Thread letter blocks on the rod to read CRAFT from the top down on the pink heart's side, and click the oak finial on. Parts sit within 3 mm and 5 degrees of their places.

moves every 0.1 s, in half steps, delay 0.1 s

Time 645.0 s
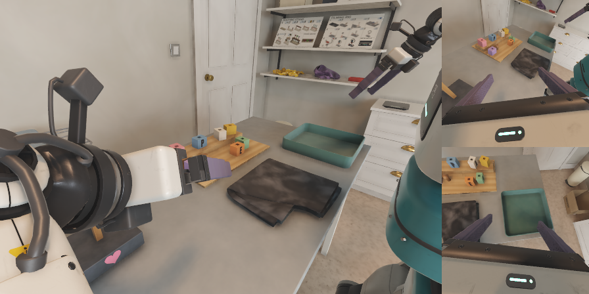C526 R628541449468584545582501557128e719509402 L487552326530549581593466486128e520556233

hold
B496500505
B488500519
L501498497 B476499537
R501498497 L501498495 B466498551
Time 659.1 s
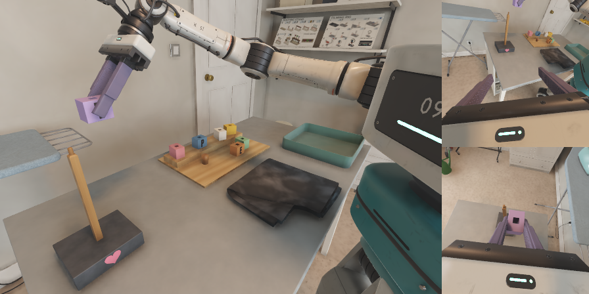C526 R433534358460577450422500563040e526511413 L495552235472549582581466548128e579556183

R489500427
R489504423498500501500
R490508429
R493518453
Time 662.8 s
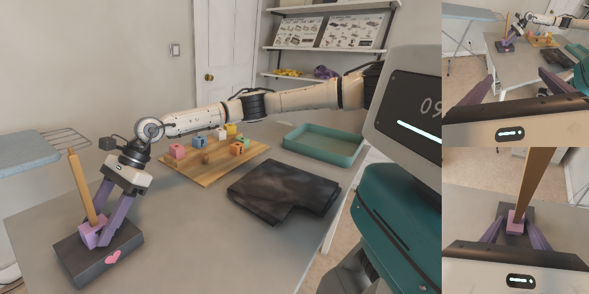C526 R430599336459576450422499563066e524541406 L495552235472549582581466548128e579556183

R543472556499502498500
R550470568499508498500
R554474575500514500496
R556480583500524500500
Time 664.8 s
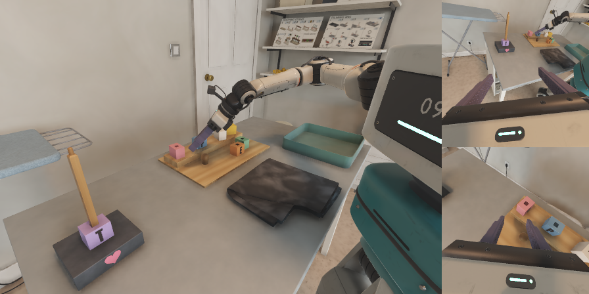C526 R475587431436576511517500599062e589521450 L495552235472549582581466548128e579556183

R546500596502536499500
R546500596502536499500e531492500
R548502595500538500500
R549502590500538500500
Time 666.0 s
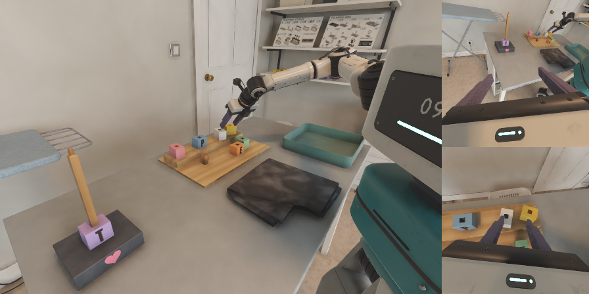C526 R510588490466576555586501551062e604514449 L495552235472549582581466548128e579556183

R526502529502516499500
R515500517500510500500
hold
R500500500
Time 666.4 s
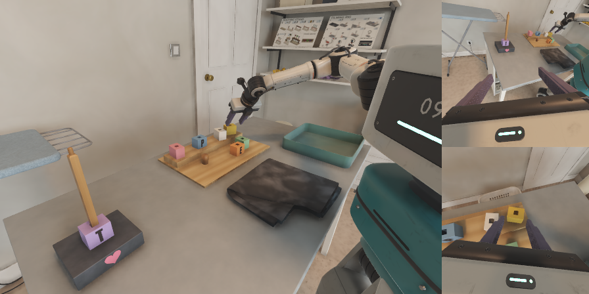C526 R516588497474576559592500540062e604514449 L495552235472549582581466548128e579556183

hold
R498502501
R495510508
R492520514
R491528520
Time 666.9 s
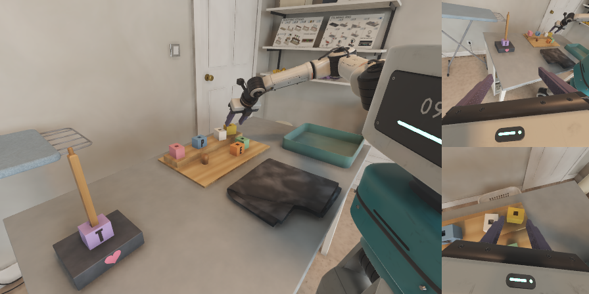C526 R515589497474576559592501539062e604514449 L495552235472549582581466548128e579556183

R490530522
R491528520
R492524519
R491524517
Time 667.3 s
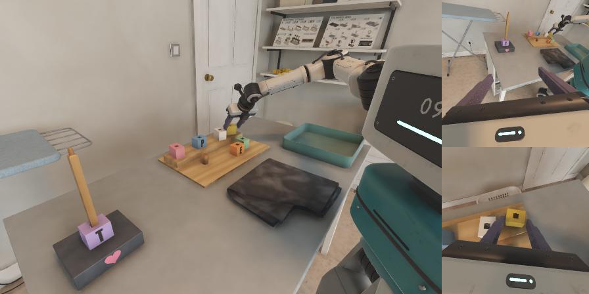C526 R513596502474576559592501539062e600516450 L495552235472549582581466548128e579556183

R492522519
R491520517
R495518515
hold
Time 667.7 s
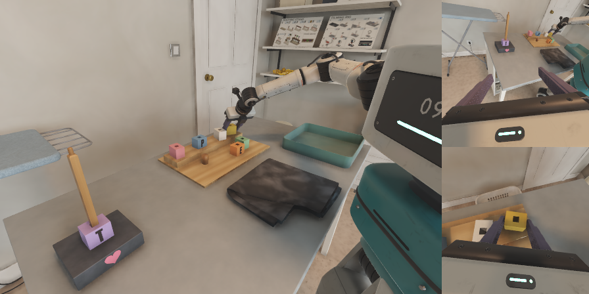C526 R512600506474576559592500539062e596518450 L495552235472549582581466548128e579556183

R499502503
hold
R500500500500500500478
hold
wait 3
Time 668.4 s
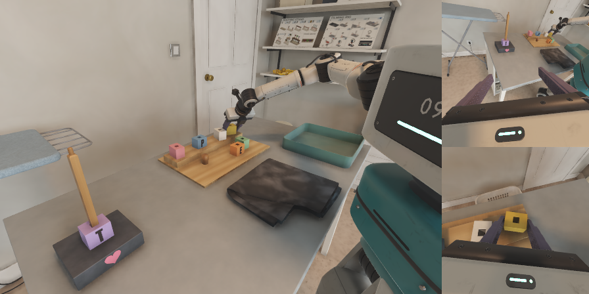C526 R511601507474576559592500540062e595518450 L495552235472549582581466548128e579556183

hold
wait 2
R500484500
R499464498
R494440490499496498500
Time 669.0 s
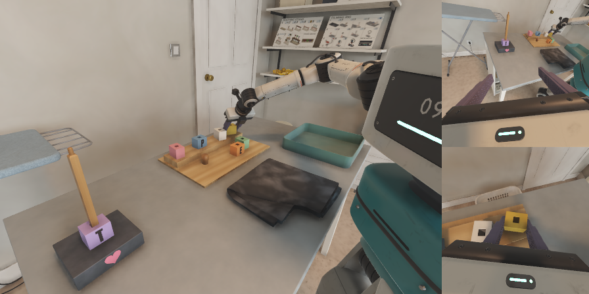C526 R511601507474576559592500540053e595518450 L495552235472549582581466548128e579556183

R487424478500490500500
R472430454500480500500e527494498
R458446430500470500500e520500498
R451462418500466500500
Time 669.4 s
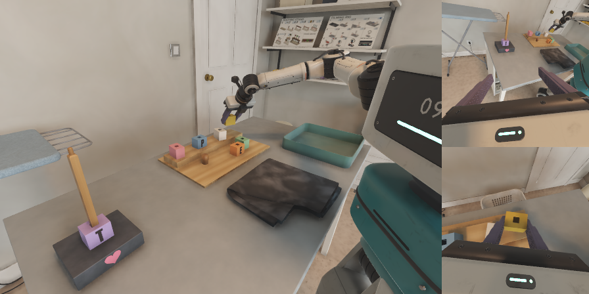C526 R508586501470576557588500547053e600516449 L495551235472549582581466548128e579556183

R450474413500464500500
R448480410500462500500
R450484409500460500500
R450488409500462500500
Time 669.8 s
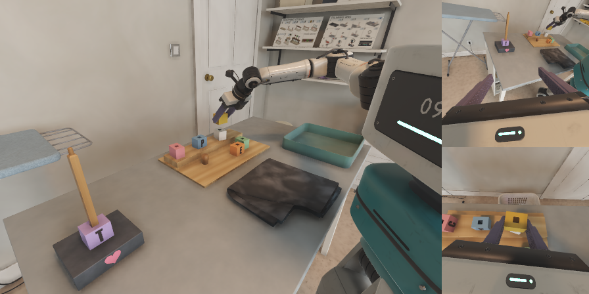C526 R497579483456576547572500569053e601516449 L495552235472549582581466548128e579556183

R450490409498462501500
R450496409497462499500
R450498409500462500500
R452502408500462500500
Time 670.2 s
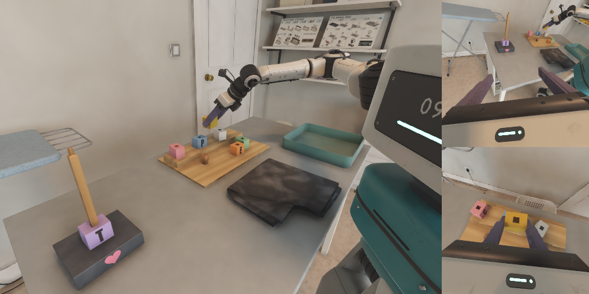C526 R488577465445576534553500585053e598517450 L495552235472549582581466548128e579556183

R454506407500462500500
R453510409500462500500
R452514408498462501500
R455518408498462501500
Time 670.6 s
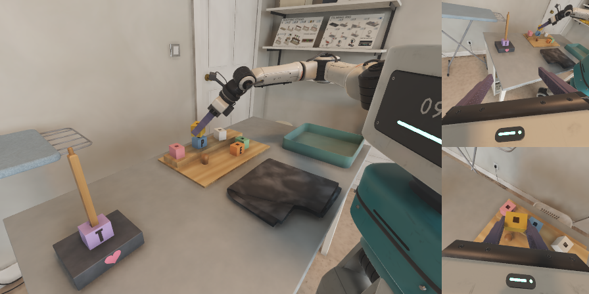C526 R477578445438577517526499596053e590520450 L495552235472549582581466548128e579556183

R456520407500462500500
R456522407500462500500
R455526408500462500500e441516491
R456530407498462501500e443518487
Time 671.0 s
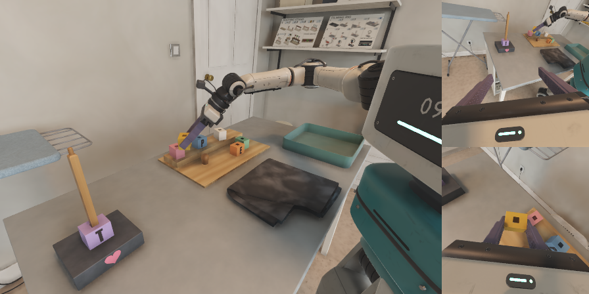C526 R466583422436577497494500600053e579525449 L495552235472549582581466548128e579556183

R456530407498464501500e438526481
R459538408500464500500e432528476
R458538411501464502500
R462536418500466500500
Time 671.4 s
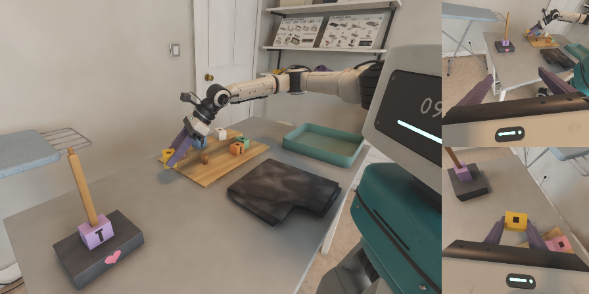C526 R456590402440577478466500594053e565530445 L495551235472549582581466548128e579556183

R468534426500470500500
R476528444500476500500
R485520463498484501500
R491508482
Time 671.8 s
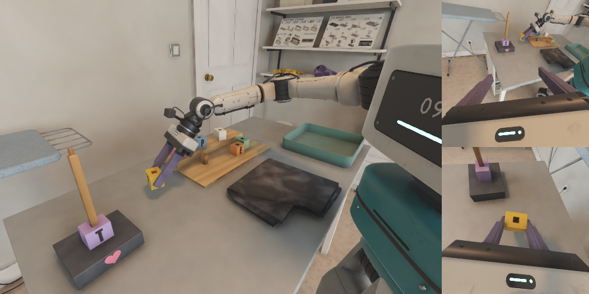C526 R448598386447577465446500584053e553535439 L495552235472549582581466548128e579556183

R497502495501498502500
hold
R500500500500500500500
R501502502
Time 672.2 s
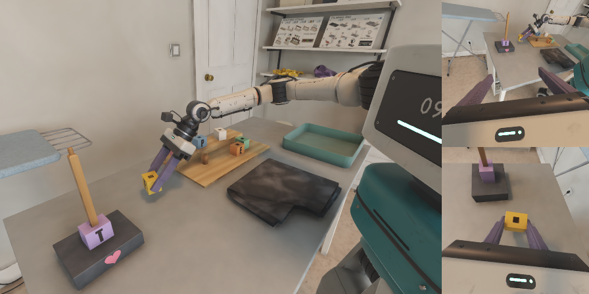C526 R447599384447577463443499582053e551536437 L495552235472549582581466548128e579556183

R501514502
R501530502
R500542500497500499500
R500544500
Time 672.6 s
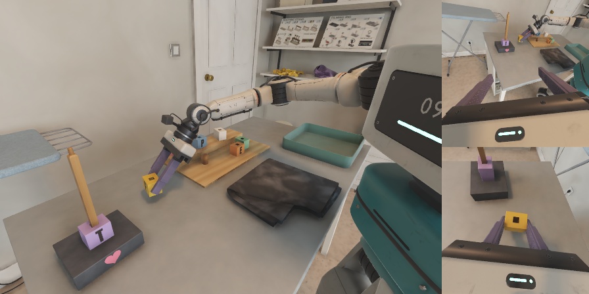C526 R447602384447577463443500582053e551537437 L495552235472549582581466548128e579556183

R501534502
R501522502500500500527
R500512500
hold
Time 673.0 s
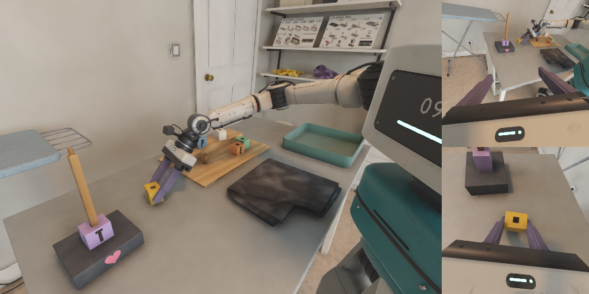C526 R447610384447576462443501582053e551541436 L495552235472549582581466548128e579556183

hold
hold
hold
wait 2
R506484506
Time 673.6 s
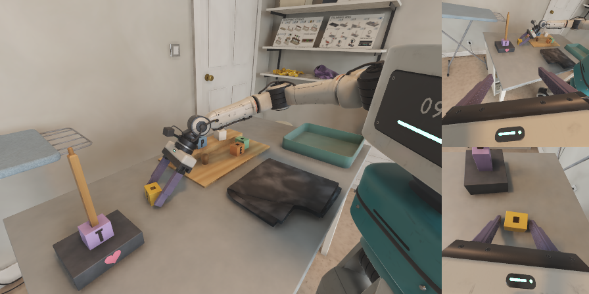C526 R447610384447576462443501582080e551541436 L495552235472549582581466548128e579556183

R516468511
R526448520
R529434525500502500488
R511426526499514503500
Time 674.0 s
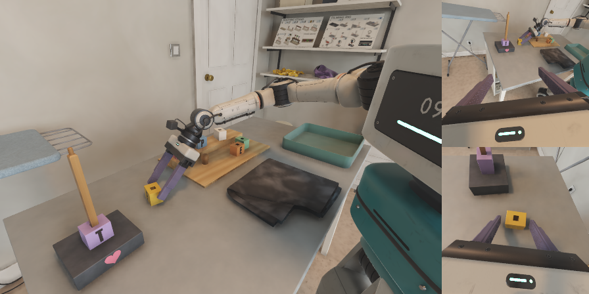C526 R451604386447576463443501582080e555538439 L495552235472549582581466548128e579556183

R487430522499526503500
R468442517498532501500
R459454513499536503500e479486492
R460462510498538504500e475486489
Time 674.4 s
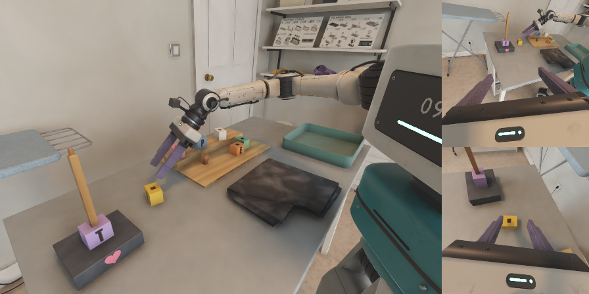C526 R449589391441575471457501590068e557532442 L495552235472549582581466548128e579556183

R463466508499538505500e473496486
R466470509500538504500e471502482
R469474507500538504500e466504478
R475478505500540504500e465504477
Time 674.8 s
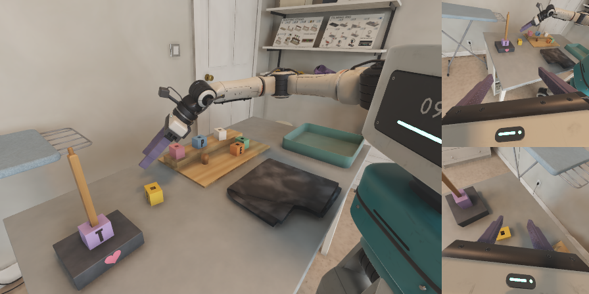C526 R441581393433573489484500599068e551531438 L495551235472549582581466548128e579556183

R481484504500540504500e464502475
R487486501500538504500
R492490498500538504500
R500500496500538504500
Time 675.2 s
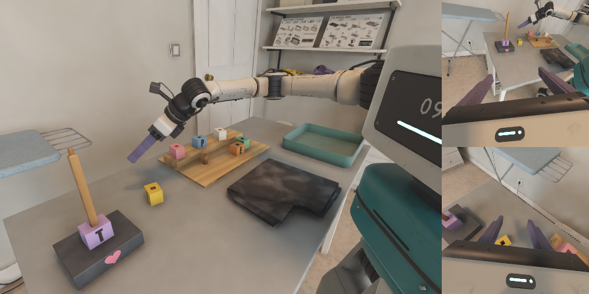C526 R437577394430571507510500599068e544532433 L495552235472549582581466548128e579556183

R505506492502538503500
R511512487502538503500
R515518482502538503500
R523526477502538503500
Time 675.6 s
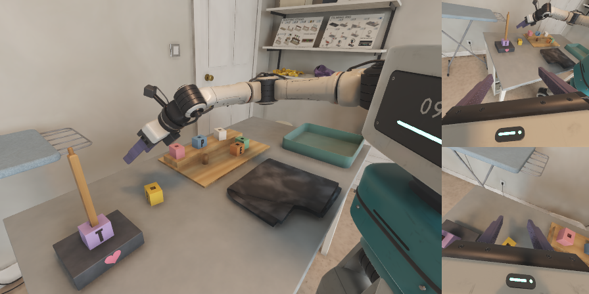C526 R437577393433569527538500593068e535534425 L495552235472549582581466548128e579556183

R532534472502538503500
R540544465504538502500e462510441
R545552459504538502500e456488433
R548554455504536502500e458484430
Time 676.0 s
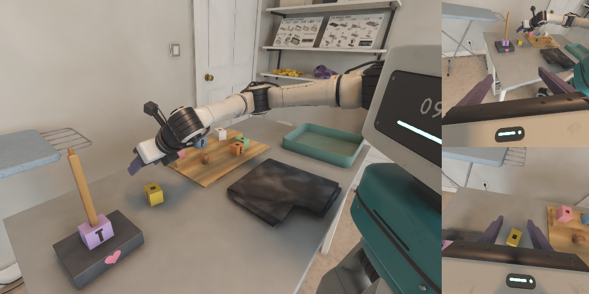C526 R444586386443567549565500576068e527538413 L495551235472549582581466548128e579556183

R548556455503530501500e465492430
R537544464501522502500e475494443
R524530478500514500500e485494463
R513514490e492494484
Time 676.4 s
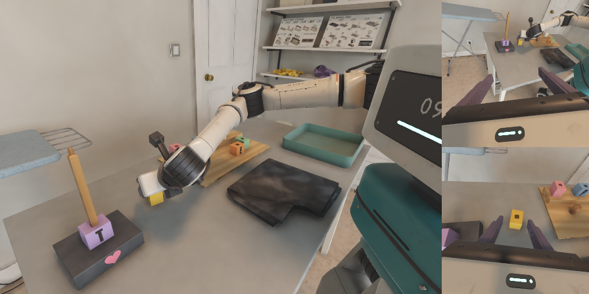C526 R453597377455564562581500559068e520536399 L495552235472549582581466548128e579556183

hold
hold
R500500500500500500500
R498502501
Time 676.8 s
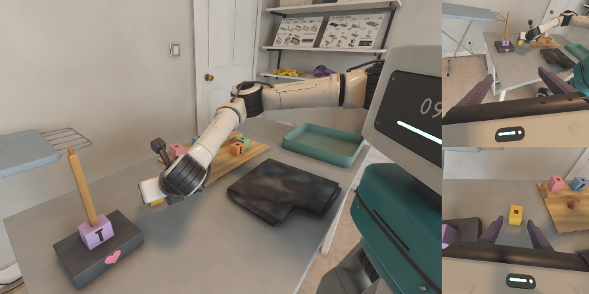C526 R455598376456564563582500557068e519535397 L495552235472549582581466548128e579556183

R493508509e499490503
R489516516e497488499
R482526525e502494508
R479532531
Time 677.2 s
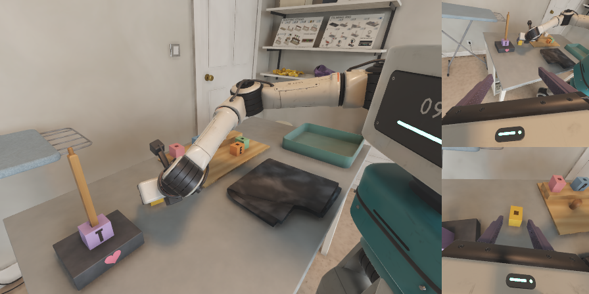C526 R453601378456564563582500557068e518534397 L495551235472549582581466548128e579556183

R478534534
R479530531
R484524524
R487518517
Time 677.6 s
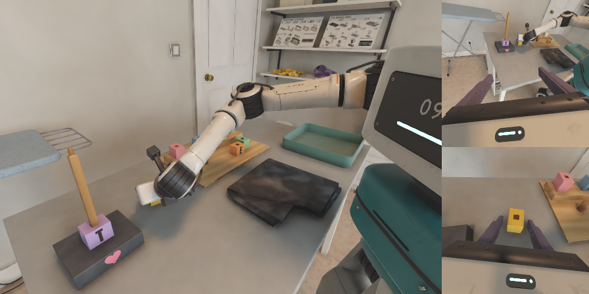C526 R449608385457564563582500557068e519536398 L495551235472549582581466548128e579556183

R493510509
hold
hold
R500500500500500500460
R500500500500500500460
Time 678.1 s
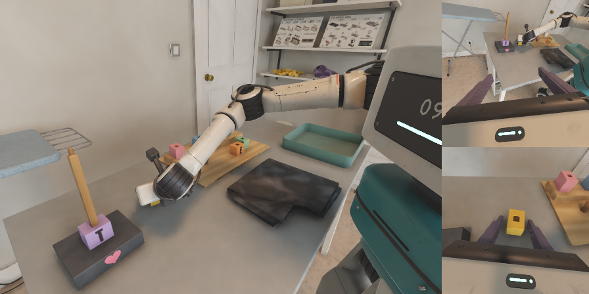C526 R448610387456564563582500557068e520537399 L495552235472549582581466548128e579556183

R500500500500500500460
hold
R500500500500500500476
hold
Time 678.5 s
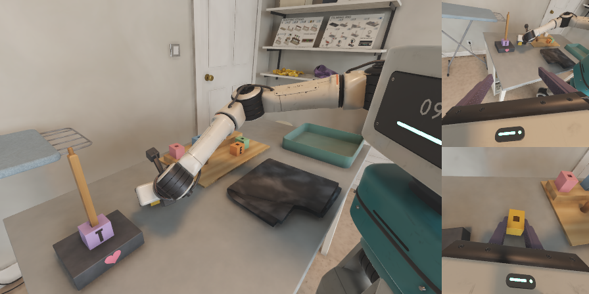C526 R447610387456564563582500557040e520537399 L495552235472549582581466548128e579556183

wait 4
R500482500
R499464498
R493440497500498500500
R487422494500492500500
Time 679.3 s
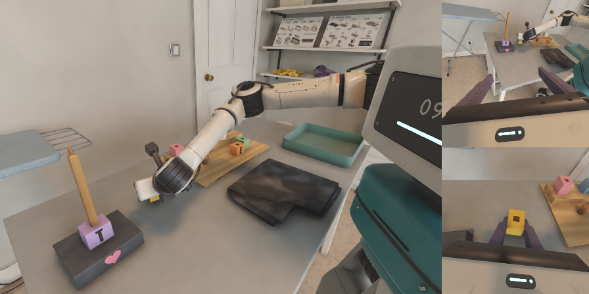C526 R447606387456564563582500557040e520535400 L495552235472549582581466548128e579556183

R474412488500484500500
R460410480500476500500
R449414470500470500500
R446418465500464500500
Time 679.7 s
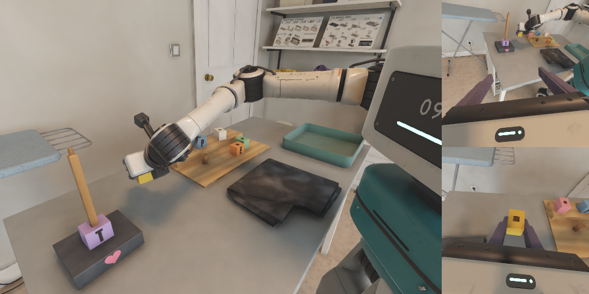C526 R440585383448564556573500568040e520526403 L495552235472549582581466548128e579556183

R446422465500462500500e504458511
R449426465501462502500e508456514
R452428466499464503500
R455432464498462501500
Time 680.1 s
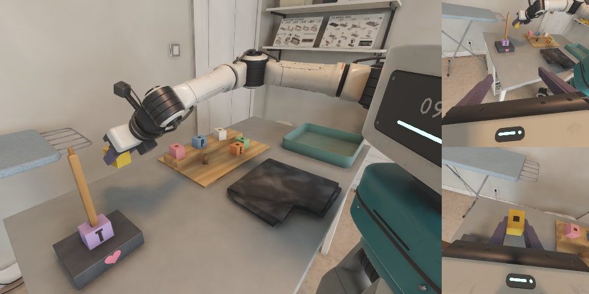C526 R429569375434564540551499586040e521516405 L495552235472549582581466548128e579556183

R458434465500462500500
R463438466500462500500
R467442468500464500500
R470444469498464501500
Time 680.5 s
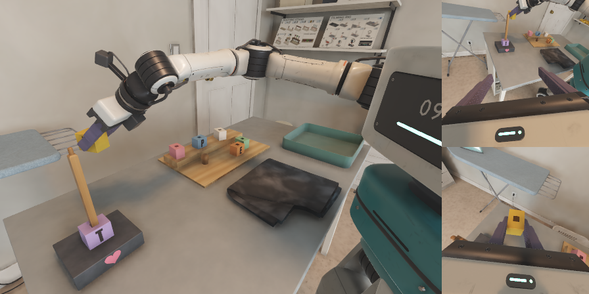C526 R420554368426564519525500597040e523511408 L495552235472549582581466548128e579556183

R474448469498462501500
R480452470500462500500
R484456473501462502500
R488460477501462502500
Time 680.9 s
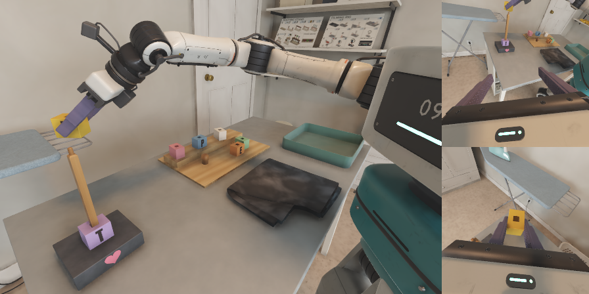C526 R415544361424565498497500600040e524508410 L495552235472549582581466548128e579556183

R492464479500462500500
R495468480500462500500
R500476484500464500500
R504480488500464500500
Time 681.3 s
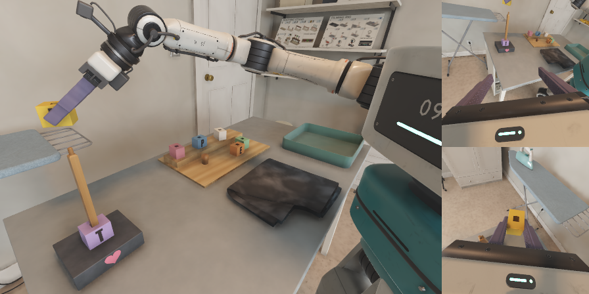C526 R413537357426564479472500596040e525508411 L495552235472549582581466548128e579556183

R508484490500462500500
R513486495500462500500
R516492500500462500500
R520498502500464500500
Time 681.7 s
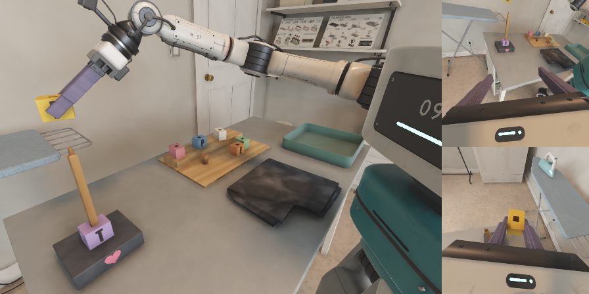C526 R416532355437564457444500583040e525510412 L495552235472549582581466548128e579556183

R522504506500466500500
R523508507501470502500
R519506508501476502500
R514506508500484500500
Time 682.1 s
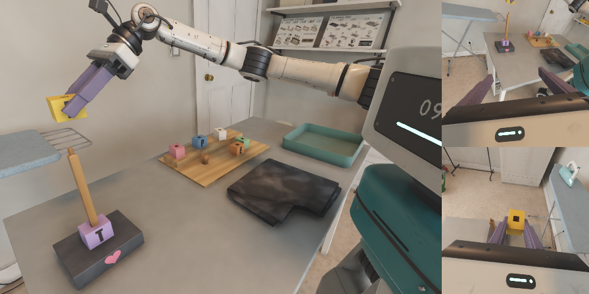C526 R420533356448564443426500567040e524513412 L495552235472549582581466548128e579556183

hold
hold
hold
R507500484
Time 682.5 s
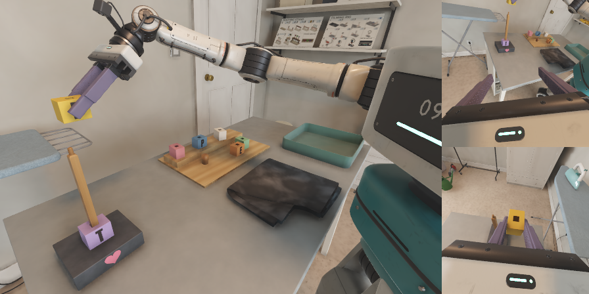C526 R421534357452564440422500563040e524514412 L495552235472549582581466548128e579556183

R514500466
R521502446
R528502430
R529506424500498500500
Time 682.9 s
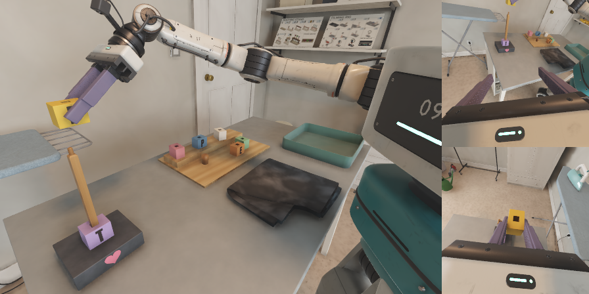C526 R425534348451564441423500563040e525514413 L495552235472549582581466548128e579556183

R527512435e495496496
R518522459
R507526484
R501530497
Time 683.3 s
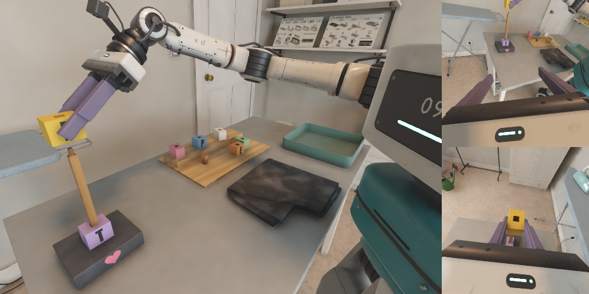C526 R429537336452564441422499563040e525514413 L495551235472549582581466548128e579556183

R500526500
R502524499
R500524500
R500526500
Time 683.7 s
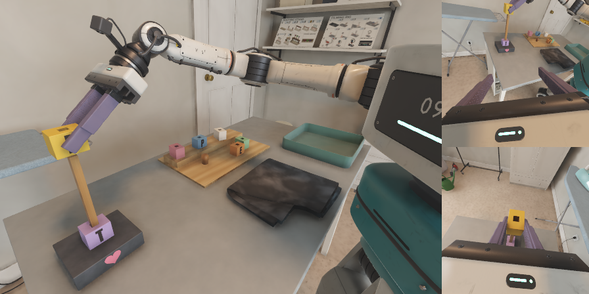C526 R430543336452564440422500563040e525517414 L495552235472549582581466548128e579556183

R500528500
R500540500
R500552500
R500566500
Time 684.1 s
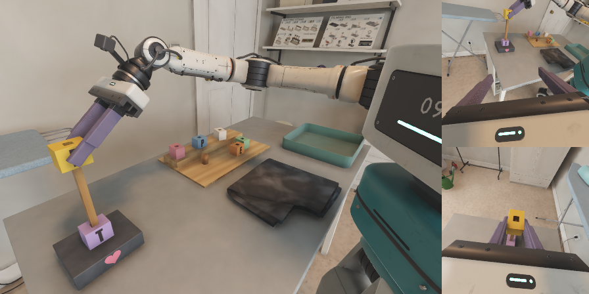C526 R430551336452564440422500563040e525520414 L495552235472549582581466548128e579556183

R500576500
R500582500
R500582500
R500580500
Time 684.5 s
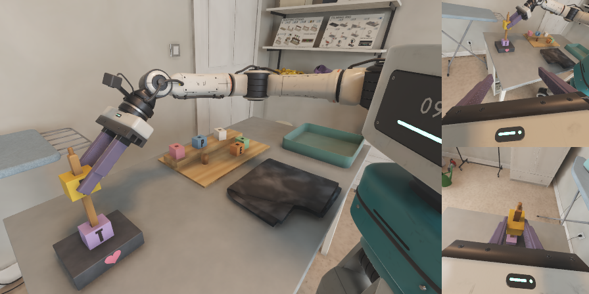C526 R430568336452564440422500563040e526528415 L495552235472549582581466548128e579556183

R500578500
R500568500
R500554500
R500538500
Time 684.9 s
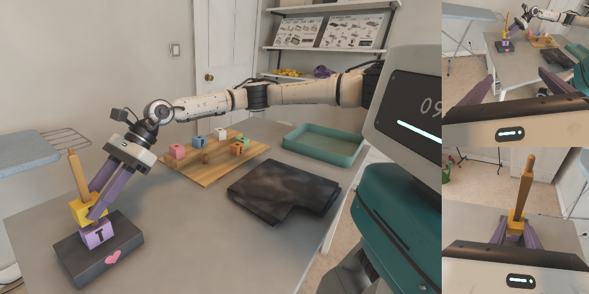C526 R430584336452564440422500563040e527536414 L495552235472549582581466548128e579556183

R500526500500500500526
hold
hold
R498502501
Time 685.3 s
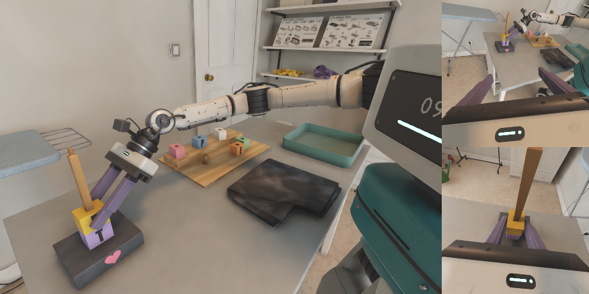C526 R430588336452564440422500563058e527539413 L495551235472549582581466548128e579556183

hold
hold
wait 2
R511494510
R522486524
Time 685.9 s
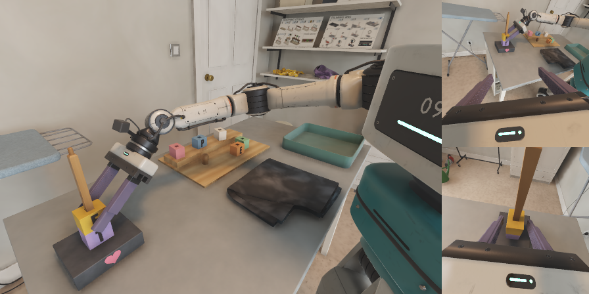C526 R429588336452564440422500563066e527539413 L495552235472549582581466548128e579556183

R532476546e530478550
R539470561502502499500e539476558
R535472577501508497500e548478560
R525476588501516497503
